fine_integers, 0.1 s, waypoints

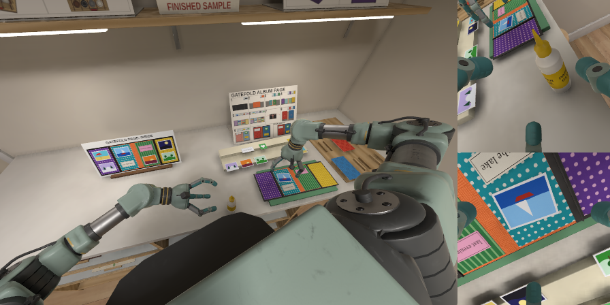R 347 -496 70, -2 0 -100, 97 25 -2, 114, tips 0 -65 146, 56 32 146, -56 32 147. L 359 -106 119, -28 -88 -38, -96 28 6, 86, tips 0 51 146, 44 -25 147, -45 -26 147. Base. Head -29 49. Camera 94 -40 685, 58 -31 -75, -48 -88 0
34671,-49569,6971,-19197,-24684,178,11387,0,-6508,14647,5634,3243,14623,-5604,3237,14677,35938,-10609,11943,12633,-16067,7695,8583,0,5095,14629,4370,-2490,14666,-4451,-2589,14657,0,0,0,-4980,8502

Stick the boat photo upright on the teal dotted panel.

34995,-49798,6766,-22288,-21888,208,11397,0,-6453,14623,5663,3271,14618,-5633,3265,14672,35912,-10639,11948,12634,-16068,7692,8681,0,5107,14627,4398,-2516,14668,-4468,-2602,14637,0,-46,-1,-4937,8486
